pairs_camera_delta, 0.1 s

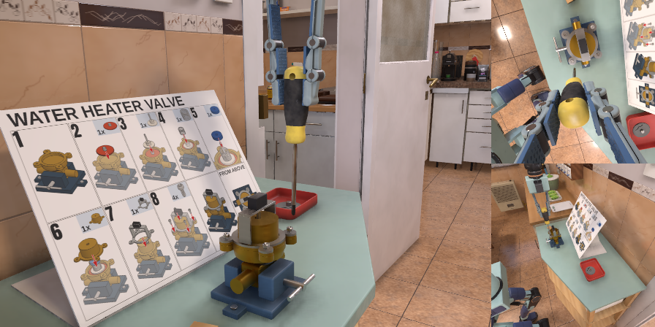R 65 -99 558, 3 98 21, -83 -9 54, 31. Base. Camera 1157, -3 -97 -23

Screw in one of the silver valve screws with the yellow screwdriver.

position x=-7 y=+6 z=-13 rotation rx=+1.1 ry=+1.8 rz=+0.4 grip=-9 | base forward=+0 left=+0 turn_left=+0.0
